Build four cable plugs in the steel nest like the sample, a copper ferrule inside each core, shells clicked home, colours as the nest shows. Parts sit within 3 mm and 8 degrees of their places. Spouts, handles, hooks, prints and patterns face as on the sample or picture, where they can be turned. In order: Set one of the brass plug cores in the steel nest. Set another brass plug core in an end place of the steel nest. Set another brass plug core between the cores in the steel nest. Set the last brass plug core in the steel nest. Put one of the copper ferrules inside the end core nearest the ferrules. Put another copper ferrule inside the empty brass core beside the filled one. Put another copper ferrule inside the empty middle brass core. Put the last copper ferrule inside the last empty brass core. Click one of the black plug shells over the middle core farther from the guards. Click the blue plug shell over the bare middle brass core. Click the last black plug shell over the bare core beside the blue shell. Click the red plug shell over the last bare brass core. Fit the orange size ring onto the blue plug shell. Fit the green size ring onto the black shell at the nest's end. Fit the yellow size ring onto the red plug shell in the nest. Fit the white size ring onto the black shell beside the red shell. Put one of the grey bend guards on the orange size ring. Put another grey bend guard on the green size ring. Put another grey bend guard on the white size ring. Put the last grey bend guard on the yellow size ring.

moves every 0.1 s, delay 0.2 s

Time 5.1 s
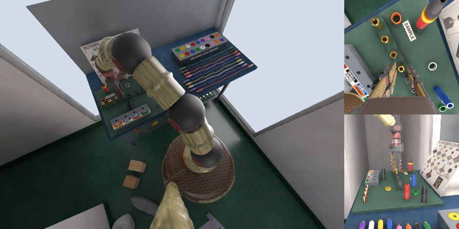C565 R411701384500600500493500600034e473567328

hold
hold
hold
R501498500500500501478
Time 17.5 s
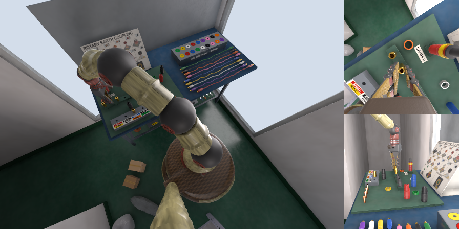C565 R389701372500600500500500600018e462572322

R510475483500507503500
R515477473500511505500
R517481467500514506500
R518485465500515506500
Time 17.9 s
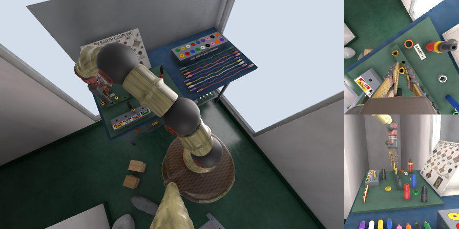C565 R391693369497600501506499600018e467565318

R518488465501516506500
R518490464501516506500
R520491463501515506500
R519493463501512505500
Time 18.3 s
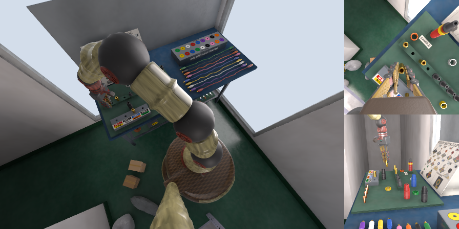C565 R397687355488599504527499596018e476552308

R519497466501508503500
R514503474
R509509484
R504511493
